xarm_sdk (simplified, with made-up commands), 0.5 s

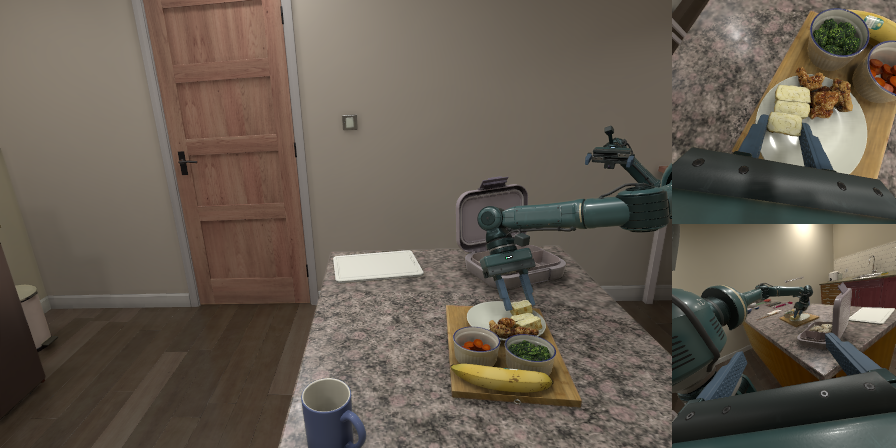R 383 -75 255, -27 96 -7, 96 27 1, 110. L 253 673 65, -52 23 -82, 56 82 -12, 43. Base. Camera -220 1544 597, 76 -57 -32, -62 -78 -7
right.set_servo_cartesian([383.2, -75.3, 255.3, 171.2, -86.0, 114.5])
right.set_gripper_position(850)
left.set_servo_cartesian([252.8, 673.1, 65.2, -171.6, -33.9, 141.1])
left.set_gripper_position(332)
base.move(0.0, 0.0, 0.0)

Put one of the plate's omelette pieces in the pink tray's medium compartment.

right.set_servo_cartesian([383.2, -75.4, 255.3, 171.2, -86.0, 114.6])
left.set_servo_cartesian([291.5, 656.5, 131.9, -172.7, -34.5, 134.4])
left.set_gripper_position(328)
